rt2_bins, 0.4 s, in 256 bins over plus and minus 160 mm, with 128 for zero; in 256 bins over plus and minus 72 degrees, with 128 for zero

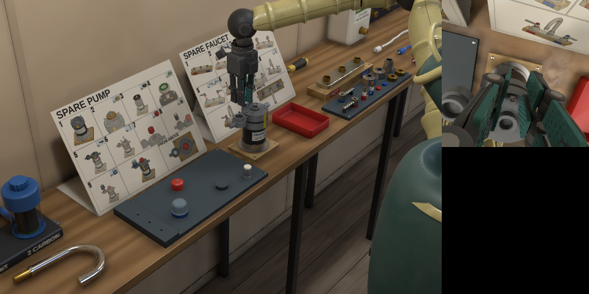R 709 -337 1023, 0 0 -100, -30 -95 0, 20. Camera 28 1120 1910, 38 -74 -55, -89 -46 0

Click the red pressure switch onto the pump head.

0 136 182 138 128 128 129 151
